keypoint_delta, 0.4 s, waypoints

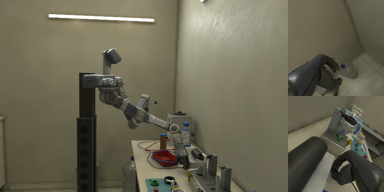R 267 579 1397, 14 99 2, 9 0 -100, 10, tips 14 32 124, 24 56 125, 8 58 124, -10 43 56, -22 42 51. L 29 447 2214, 0 100 -1, 2 -1 -100, 24, tips 15 -27 125, 24 -66 125, 6 -66 125, -10 -40 66, -21 -39 59. Base. Camera 622, 0 10 99, 100 -2 0

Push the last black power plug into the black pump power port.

R494500500503499491502499510t506528489i497486494m498487493r500500500l500500500 L500500500501500505501500496t500500500i500500500m500500500r500499500l500500500 B500500500
